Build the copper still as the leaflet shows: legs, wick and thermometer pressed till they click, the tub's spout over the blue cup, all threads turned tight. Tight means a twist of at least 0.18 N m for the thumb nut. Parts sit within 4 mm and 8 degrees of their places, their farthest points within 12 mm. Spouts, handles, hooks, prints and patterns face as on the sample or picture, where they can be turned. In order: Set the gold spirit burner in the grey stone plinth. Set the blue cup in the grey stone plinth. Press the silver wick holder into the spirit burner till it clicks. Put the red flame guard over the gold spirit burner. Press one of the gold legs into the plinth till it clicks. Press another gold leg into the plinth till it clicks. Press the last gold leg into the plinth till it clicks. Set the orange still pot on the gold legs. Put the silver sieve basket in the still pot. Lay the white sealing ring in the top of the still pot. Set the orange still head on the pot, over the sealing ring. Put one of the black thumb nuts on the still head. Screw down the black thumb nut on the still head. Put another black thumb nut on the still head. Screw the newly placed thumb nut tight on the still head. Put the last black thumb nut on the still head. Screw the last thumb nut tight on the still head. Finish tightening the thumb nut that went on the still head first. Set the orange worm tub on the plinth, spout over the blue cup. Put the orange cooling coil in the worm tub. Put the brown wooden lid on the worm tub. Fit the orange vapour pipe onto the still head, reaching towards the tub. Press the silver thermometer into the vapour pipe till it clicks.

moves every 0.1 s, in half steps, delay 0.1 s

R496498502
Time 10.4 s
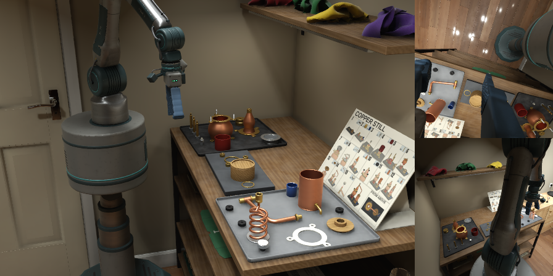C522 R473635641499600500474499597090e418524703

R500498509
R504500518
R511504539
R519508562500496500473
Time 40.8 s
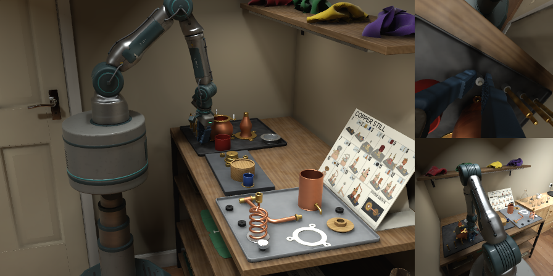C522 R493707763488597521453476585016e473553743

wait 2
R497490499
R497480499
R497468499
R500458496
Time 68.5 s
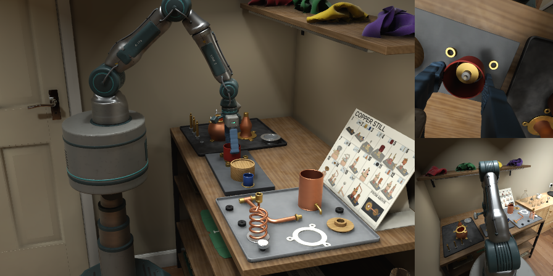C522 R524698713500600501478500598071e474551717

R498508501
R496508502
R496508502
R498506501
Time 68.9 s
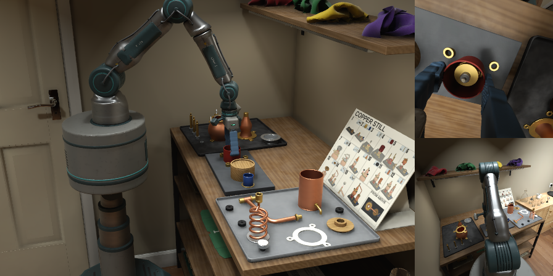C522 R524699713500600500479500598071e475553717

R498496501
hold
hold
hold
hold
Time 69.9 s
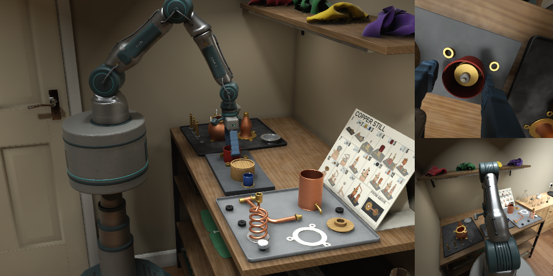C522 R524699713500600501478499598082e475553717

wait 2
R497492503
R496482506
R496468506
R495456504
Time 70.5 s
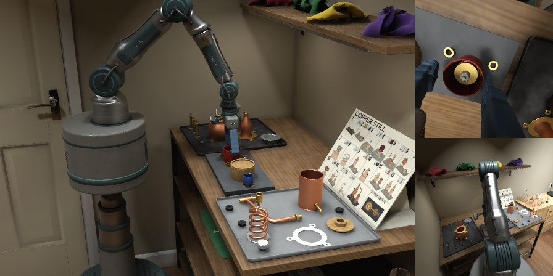C522 R524696714500600501478500598082e473551717

R496442506500498500500
R493434514500496500460
R481434540500490500460
R466444566500480500460
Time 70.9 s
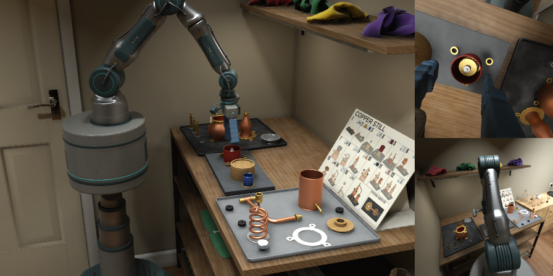C522 R522684717500600501475500597081e465543720

R456456588500468500500
R452466597500460500463
R450472602500456500500
R450478602500454500500
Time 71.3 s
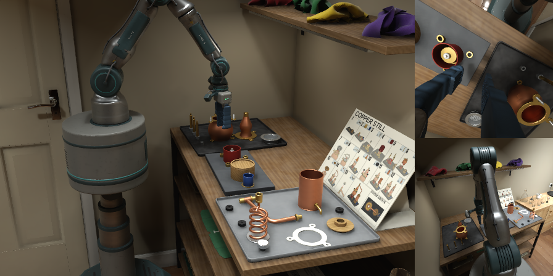C522 R513677736501600500451501587041e455536729

R449484605501454502500
R449488605501454502500
R450488604501454502500
R448490603501454502500
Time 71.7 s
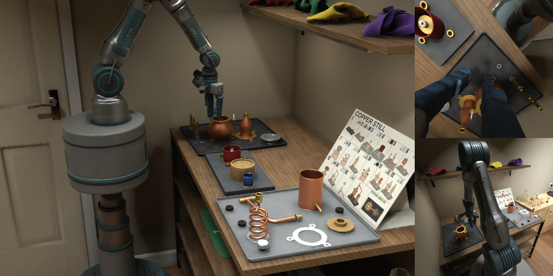C522 R503674757501600499425501566026e448533739

R448492603501454502500
R448494603501454502500
R450496604503454501500
R450498604503454501500
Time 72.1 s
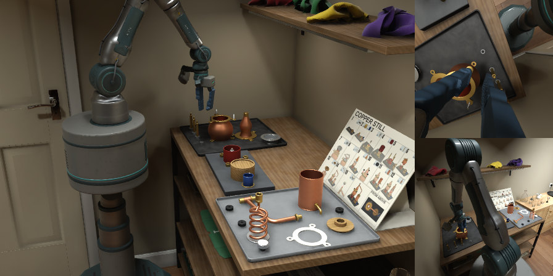C522 R494673776500600499409501542026e444533746

R450502604503454501500
R450508602500456500500
R452516597501464502500
R456526586503474501500
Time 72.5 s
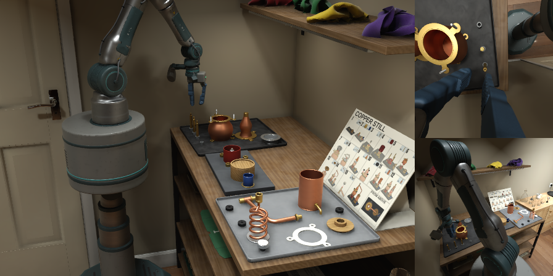C522 R484674797501600498401501511026e440534756

R469536562503486501500
R481544535503494501500
R493538514503498501500
R497528503
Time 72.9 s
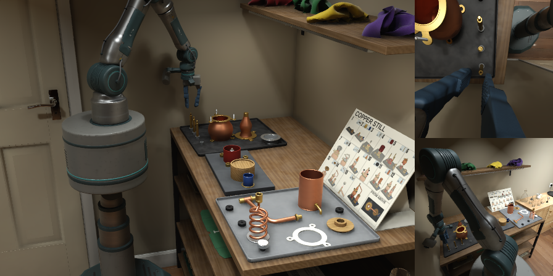C522 R478682808499600500400499501026e440539766

R499512503
hold
hold
R499500498
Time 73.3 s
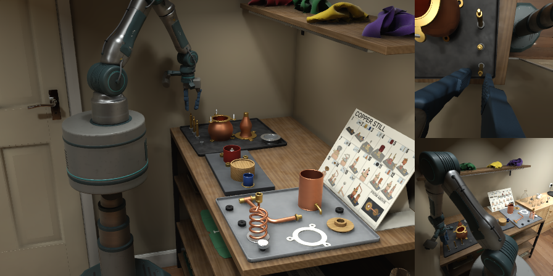C522 R478684809499600502400499501026e442541768

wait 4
R498508496493502494500
R497520497490504493500
R497536497
R500548500
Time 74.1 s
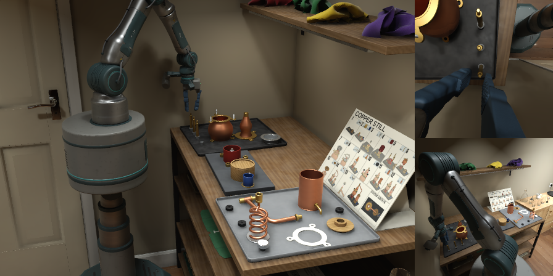C522 R478687808499600501400499501026e444543770

R502548499
R502538499
R502528499
R502520499
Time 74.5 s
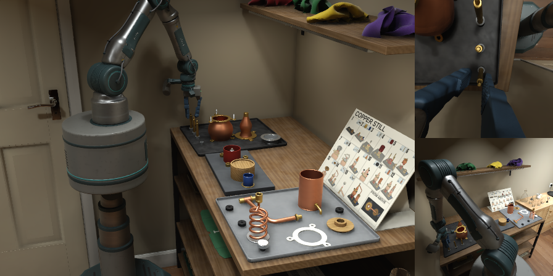C522 R478696808499600501400499501026e448548774

hold
R499502498
R499500498491504495474
hold
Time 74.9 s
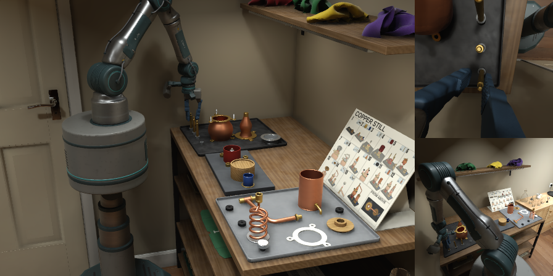C522 R479697808500600501400500501026e448549775

hold
hold
hold
hold
R497492499
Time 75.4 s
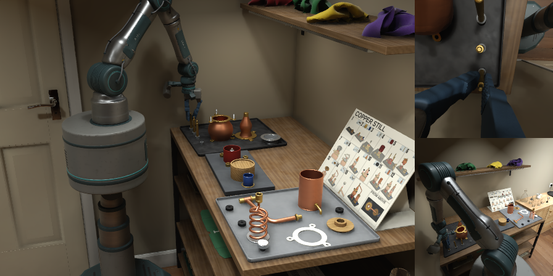C522 R479697808500600501400500501010e448549775

R497482499
R497464499
R497444499
R503418492495508498500
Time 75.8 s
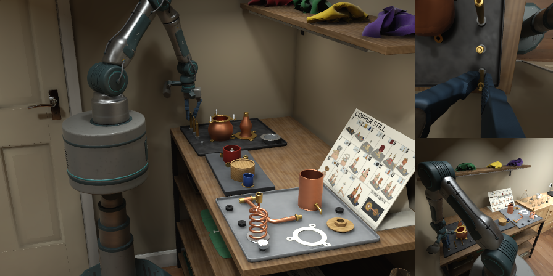C522 R479694808501600500400501501011e445545772

R510400482496512500500
R523396463496518502500
R534406440498524501500
R549428419500530500500
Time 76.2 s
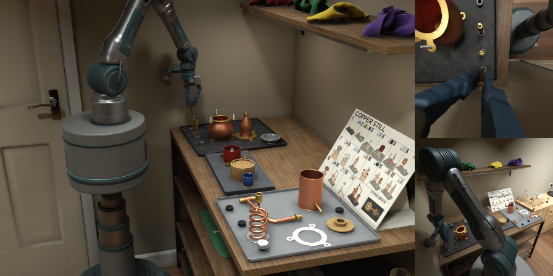C522 R482675803501600498401502510011e439535760

R555446407500534500500
R558458401498536501500
R558460401497538499500
R558462401497538499500
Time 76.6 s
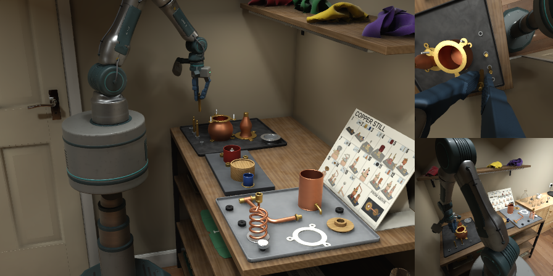C522 R494665785500600498406501534011e439531747

R558462401499538498500
R558462399499538498500
R558460399497538499500
R558460401497538499500
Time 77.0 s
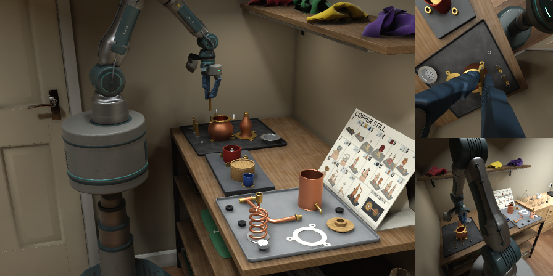C522 R506657765500600498419501558011e440529738

R559462403497538499500
R558462401499538498500
R557462402499538498500
R557462402498538501500
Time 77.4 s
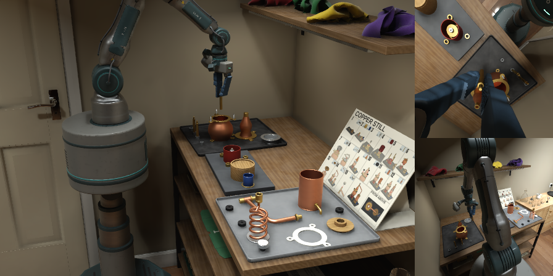C522 R517651748499600498435501576011e442529732

R557462404498538501500
R556464406497536499500
R552468411497534499500
R544488423499530498500
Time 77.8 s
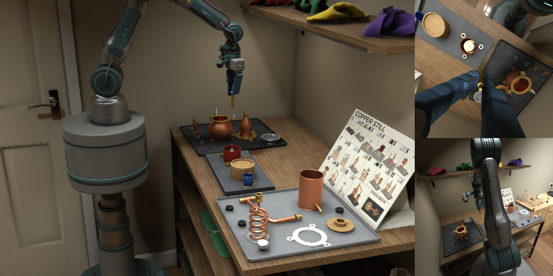C522 R530643726498600498461501592011e449532723

R537514437499528498500
R531552451497530499500
R522584461497534499500
R514606474499534498500
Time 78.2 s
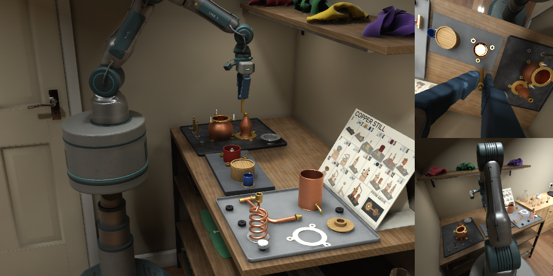C522 R538649713497600498482502598011e458538719

R508612483499530498500
R503612492499524498500
R500606496499518498500
R499590498499510498500
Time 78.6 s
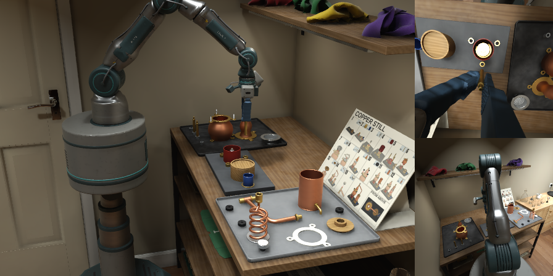C522 R540672709497600498502502600011e470548717

R498572501500504500500
R496548502
R496528502
R496510502
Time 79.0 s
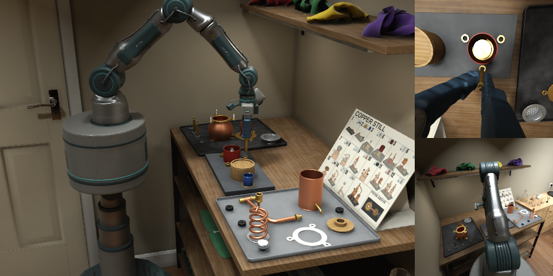C522 R540686709497600498505502600011e476553716

hold
hold
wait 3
R498500501501500497500
R496504502
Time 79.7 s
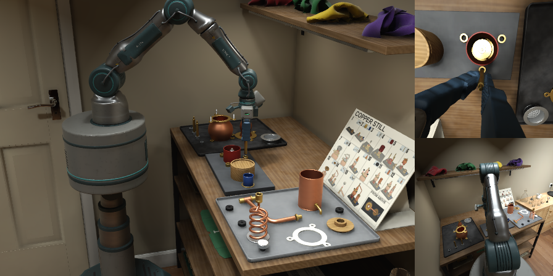C522 R540687709497600498505502600011e476554716

R496508502503502497500
R498508501
R498508501501500497500
R498508501
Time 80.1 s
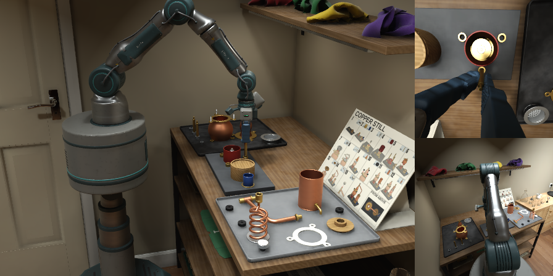C522 R540689709499600500506500600011e477554715

R496508502
R496510502
R496516502
R498498501
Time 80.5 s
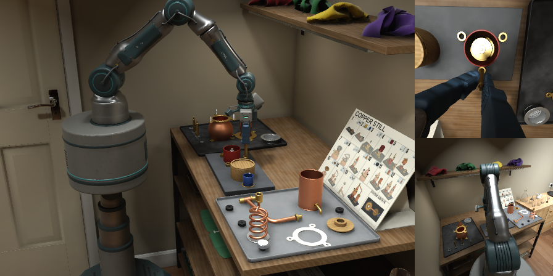C522 R540690709500600500506500600011e477555715

hold
hold
hold
hold
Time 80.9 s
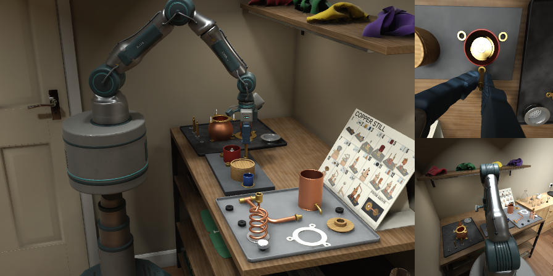C522 R541690709500600500506500600011e477554715

hold
hold
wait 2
R495496502
R495494502499500503500
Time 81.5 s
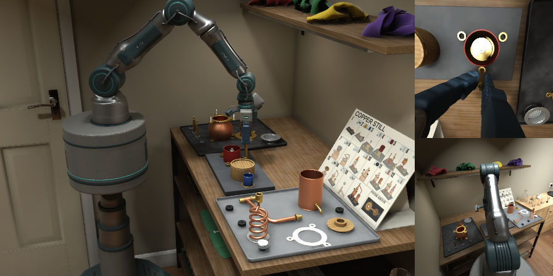C522 R540690709500600500506500600011e477554715

R495496502
R498502501
R498508501
R498496501
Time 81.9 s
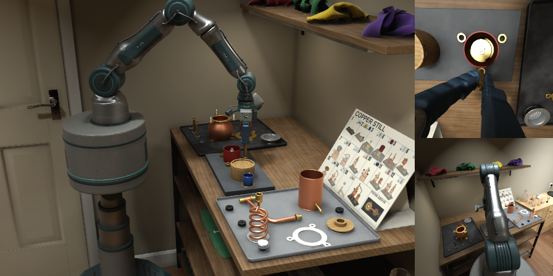C522 R540690709498600500506500600011e477555715

hold
hold
hold
hold
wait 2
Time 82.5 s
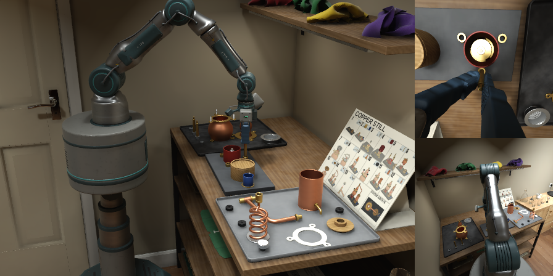C522 R540690709498600500506500600011e477554716

R498496501
R498494501502500499500
R497498499
R497504499
R496510502
R498496501
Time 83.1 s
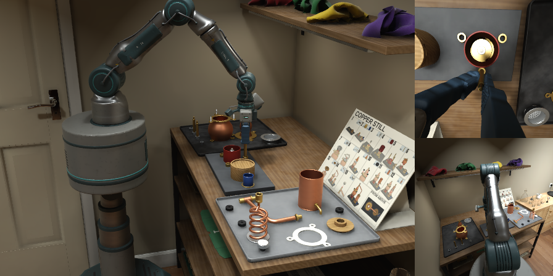C522 R540690709499600501506499600011e477555715

hold
hold
R496498502
hold
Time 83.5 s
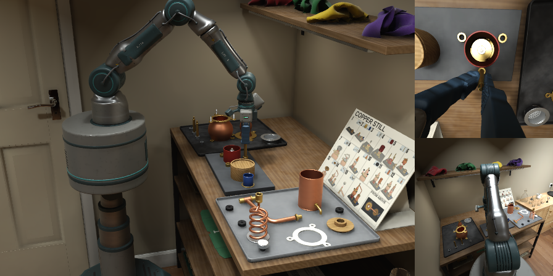C522 R540690709499600501506500600011e477555715

hold
hold
R497494503
hold
R499498503497500499500
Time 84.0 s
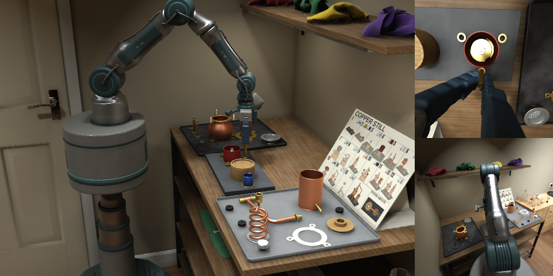C522 R540690709499600500506500600011e477554715

R499506503
R499510503
R496510502
R496508502
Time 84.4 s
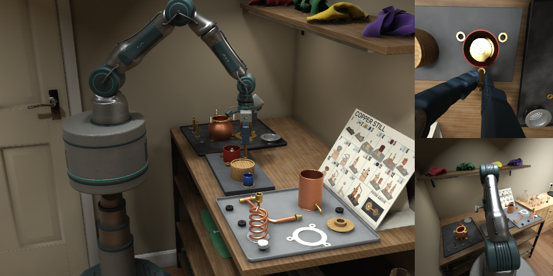C522 R540692709499600499506501600011e478555716

R496508502
R496508502
R498498501
hold
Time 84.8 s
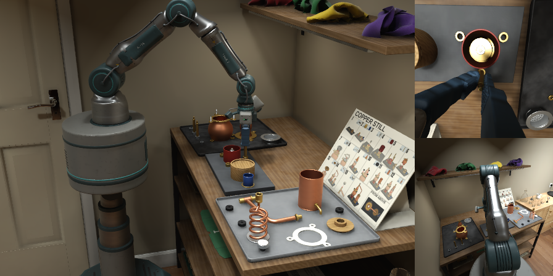C522 R540693709499600499506501600011e478556716

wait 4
R496500502
R496504502
R496508502
R496510502
R496514502
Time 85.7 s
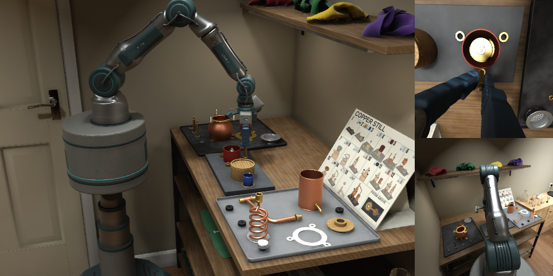C522 R540693709499600499506501600011e478556716

R496516502
R496518502
R497516503
hold
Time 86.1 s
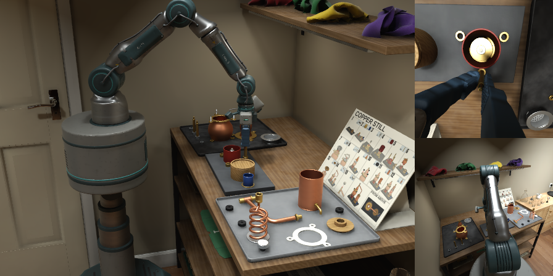C522 R540693709499600499506501600011e478556716

hold
R496506502
R496500502500500500511
R496498502
hold
